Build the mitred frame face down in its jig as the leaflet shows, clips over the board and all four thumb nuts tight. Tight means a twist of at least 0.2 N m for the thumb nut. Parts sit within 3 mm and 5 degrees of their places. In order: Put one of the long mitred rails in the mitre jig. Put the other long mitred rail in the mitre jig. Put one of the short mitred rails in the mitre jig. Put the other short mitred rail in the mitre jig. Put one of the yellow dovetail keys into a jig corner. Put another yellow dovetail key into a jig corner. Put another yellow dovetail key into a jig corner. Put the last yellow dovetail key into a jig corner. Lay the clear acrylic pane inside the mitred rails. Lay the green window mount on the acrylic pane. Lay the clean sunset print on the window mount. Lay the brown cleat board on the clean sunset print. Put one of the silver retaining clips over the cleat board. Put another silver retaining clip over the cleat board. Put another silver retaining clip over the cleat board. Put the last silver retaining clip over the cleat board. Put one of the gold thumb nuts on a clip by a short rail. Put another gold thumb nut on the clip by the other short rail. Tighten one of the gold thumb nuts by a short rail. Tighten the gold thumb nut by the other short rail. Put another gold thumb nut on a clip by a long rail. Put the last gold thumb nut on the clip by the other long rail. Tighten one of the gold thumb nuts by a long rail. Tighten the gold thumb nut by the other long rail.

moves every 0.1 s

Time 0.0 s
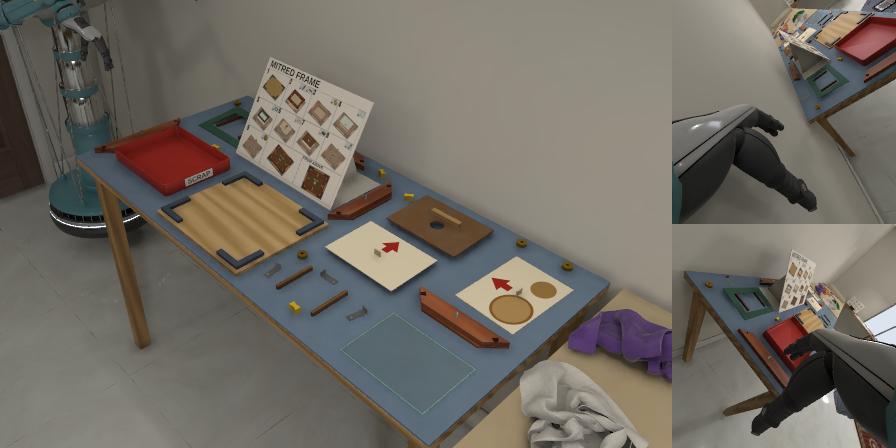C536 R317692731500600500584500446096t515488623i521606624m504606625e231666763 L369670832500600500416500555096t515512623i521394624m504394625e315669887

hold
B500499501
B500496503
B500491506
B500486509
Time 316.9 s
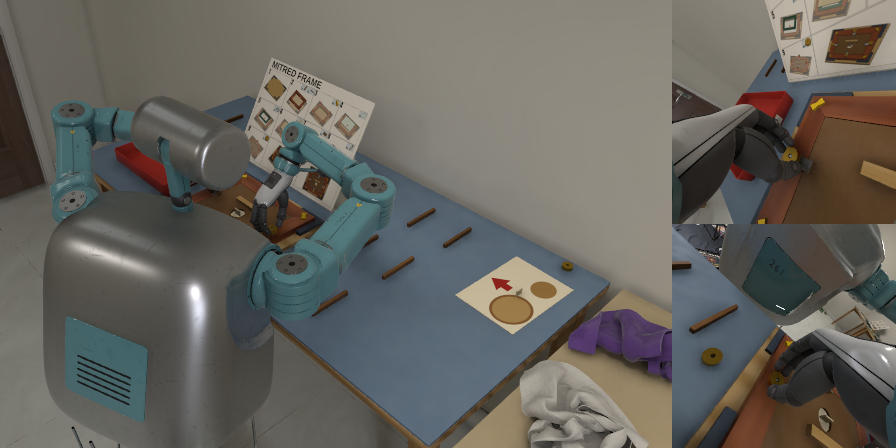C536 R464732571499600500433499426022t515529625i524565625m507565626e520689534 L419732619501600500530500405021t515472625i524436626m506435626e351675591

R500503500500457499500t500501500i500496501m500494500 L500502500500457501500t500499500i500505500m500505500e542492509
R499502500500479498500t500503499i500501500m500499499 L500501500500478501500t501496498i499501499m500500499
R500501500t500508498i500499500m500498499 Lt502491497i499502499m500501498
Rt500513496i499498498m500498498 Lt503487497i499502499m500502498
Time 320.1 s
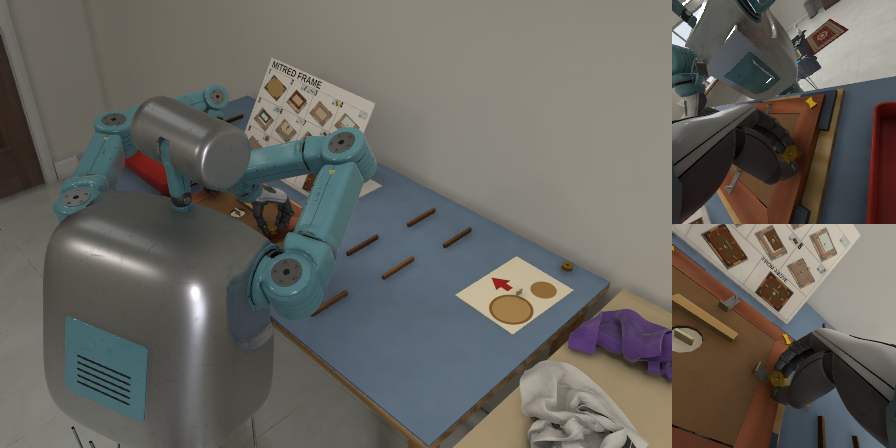C536 R463732572500600500582500557022t510528624i524566625m506564625e508663535 L419732620500600500492500600022t513472624i524434626m506435624e372684596

Rt501497500m500504500 Li500498500m500498500
Ri500501500m500502500
Rt501498500m500502500
Rt502499500 Lt501501500m500499500
R499500500500489500500t503500500 L500500500500489500500m500498501
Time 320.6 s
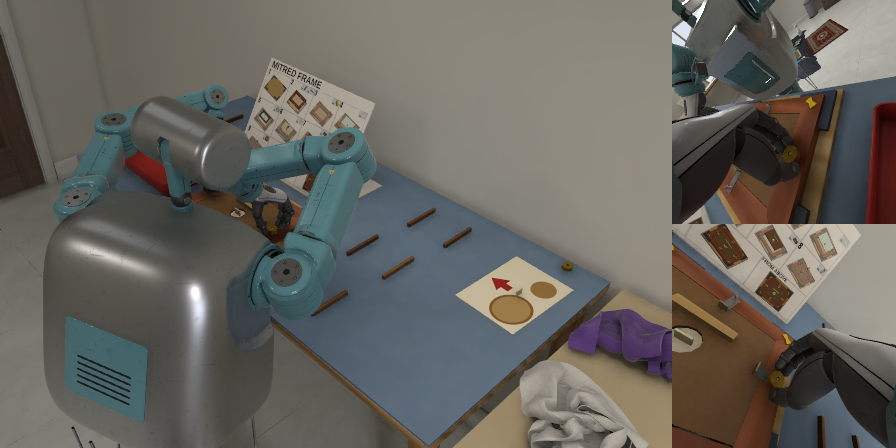C536 R463732572500600500582500557027t512525624i524568625m506567625e508663535 L419732620500600500492500600025t513473624i524432626m506434624e372684596

R499501500500466500500m500501500e524496488 L501501501500466500500t501501501
R499500500500447500500t502500500i500501500 L500501501500448500500t501501501
R499500499500440500500e548502473 L499500500500440500500
R500500499500439501500 L499500500500439500500
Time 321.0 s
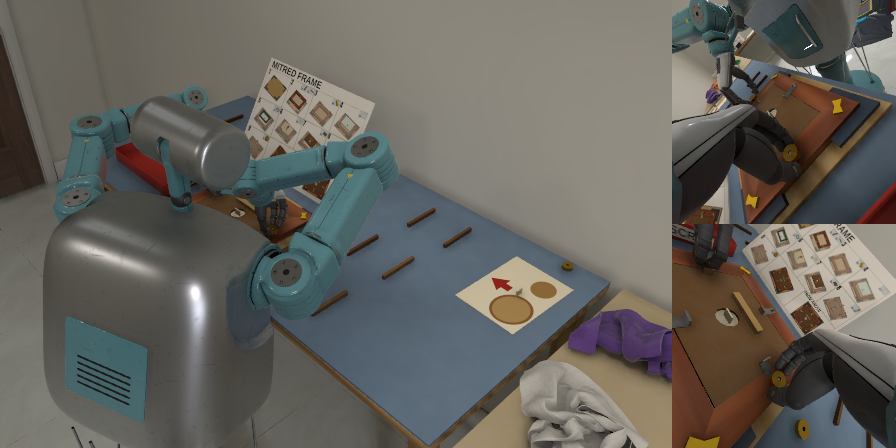C536 R463733572501600500533500595028t514525624i524568625m506568625e522663527 L419733620499600501435499576027t515475625i524432626m506432625e355685593

R500501499500441501500e546511468 L499501500500441499500e445496479
R501501499501450500500t501503500i500498500m500497500 L500501500500449498500t500495500i500505500m500504500
R501500500501471501500t500504500i500497500m500496500 L500500500500470498500t500494500i500507500m500505500
R500500501500489501500t500504500m500496500 L500500500t500494500i500507500m500505500
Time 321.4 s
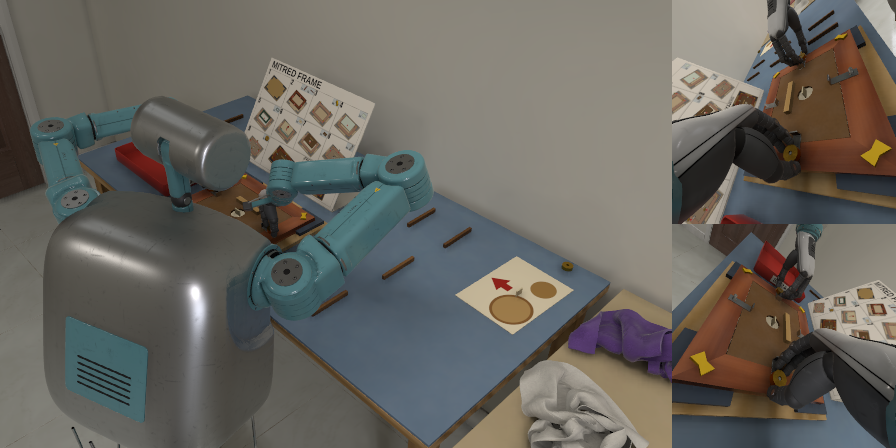C536 R463733571501600500467500594024t515527624i524567625m506566625e536667517 L419733620500600500402500518021t515471625i524435626m506435625e338684586

Rt500504500i500497500m500498500 Lt500499499i499503499m500500499
Rt500504500i500497500m500501500 Lt501495498i499504498m500501499
Rt500499500i500497500 Lt501491497i499505498m500502499
Ri500497500 Lt501489497i499506498m500504499
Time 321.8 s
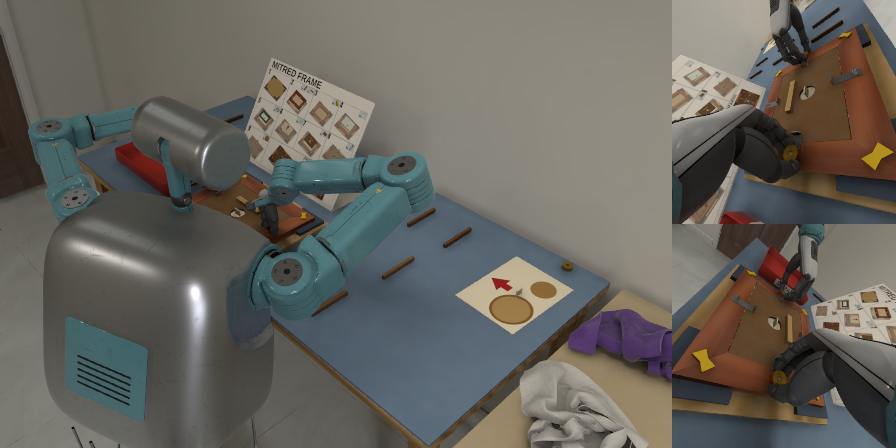C536 R463733571500600500465500594021t515529624i524564625m506566625e536667517 L419733620500600500401500517019t515470624i524436626m506437624e338684586

Rt500503499i499501500m500498499 L500500500
Rt501508498i499499499m500496499 Li499507498
hold
Ri500499500
Rt501507498i500498500m500497499 Lt501490497
R500500500500501500500t501515496i499494499m500493498 L500500499500501500500t502479493i498513496m500507497
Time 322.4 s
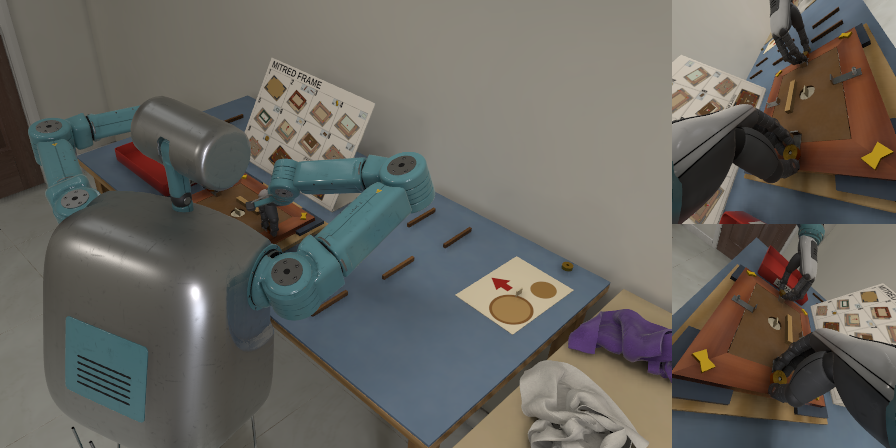C536 R463733571500600500465500594019t515530624i524563625m506565625e536667517 L419733620500600500402500517017t515469624i524436626m506439624e338684586

R500500500500503500500t502525491i498489496m499488495 L500500498500503500500t504467486i497519493m499513494
R500500500500519500500t503529488i498488495m499486494 L500500498500519501500t505464483i496521492m499514493
R500501500500540500500t504530488i498487496m499485494e474491520 L501500499500540501500t505464483i496522492m499514493
R500501501500555500500t505532486i498487495m499484493 L501501499499555500500i496523491
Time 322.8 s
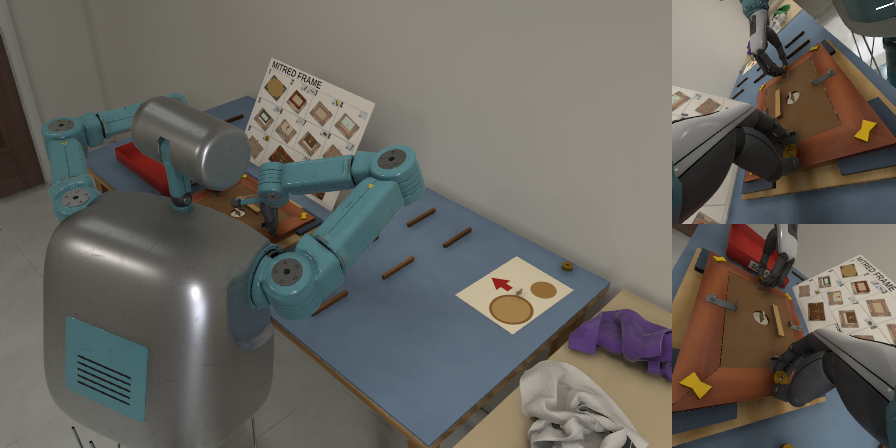C536 R463733571500600500502500600015t510532623i524561624m506565625e531665521 L419733620499600501414499552014t519467624i525435626m505441623e343685589

R500500502500561500500t509535484i498485495m499482492e451490532 L501501498499561500500t502465483e558501520
R501501502500562500500t512536483m500481491 L501501498499563500500t499466483
R502500501500562499500t515535483i497488495m500481491e449499526 L500500497500563501500
R502500500500545499500t518535483 L499500497500546501500t492467484i495525490m501509495
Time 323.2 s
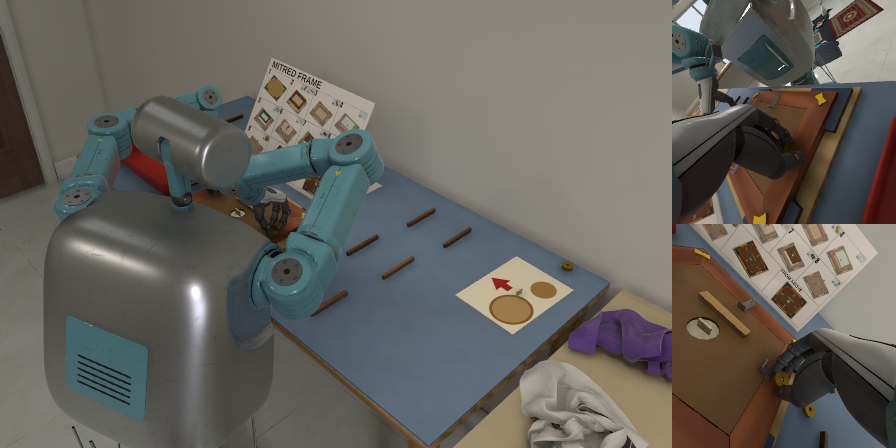C536 R463733572500600500576500565012t502534622i525557624m507565625e512663533 L420733620501600500482500598010t527466623i525434626m505446622e367685596

R502500499500522499500 L498500497500522501500
R500500499t522535484i496488495 Lt488467484i496526490m501505497
Ri496483493m500485493 L496500498500502501500t494466483m500502499
Rt521534483
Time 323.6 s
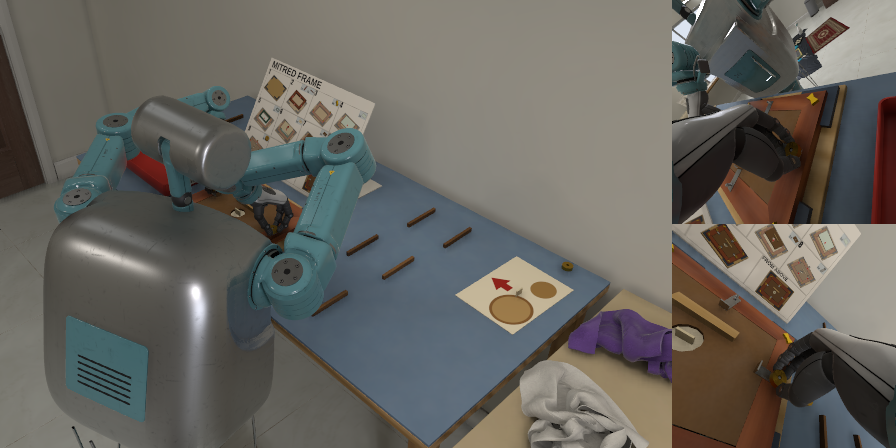C536 R463733572500600501582500557011t505535622i525561624m505561624e508664535 L420733620501600500492500600010t517467624i526435626m506448621e372685596

Rt515523492i497488496m500490496 Lt497476490i496517494m500501499
R499499501t503505499i499497499m500498499 L496499499t502494499i498504499m500501500
R499499501500493500500t499499500i499501500m500501500 L496499499500494501500t503501500i499499500m500499500
R498499501499471500500t500499500i499502500m500501500 L496499499500472501500t503501500i500498500m500498500e472498498
